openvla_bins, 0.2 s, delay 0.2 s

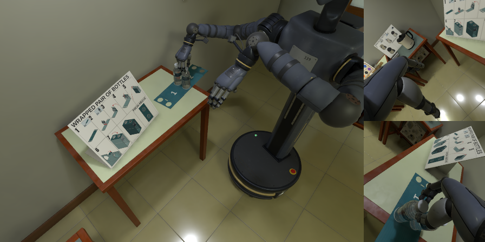R 21 -321 1324, 5 63 78, -58 65 -49, 27, tips 15 23 124, 24 66 125, 5 65 125, -10 42 56, -22 42 51. L 158 -96 838, 5 63 78, 86 -42 29, 96, tips 15 12 123, 21 -106 124, 4 -106 125, -13 -107 122, -28 -104 102. Base. Camera 981, -5 -63 -78

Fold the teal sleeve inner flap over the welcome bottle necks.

128 128 128 128 128 128 146 128 125 128 128 134 128 128 134 128 128 127 132 128 127 130 128 128 128 128 128 128 255 128 128 128 128 128 128 128 128 128 128 128 128 128 128 128 128 128 128
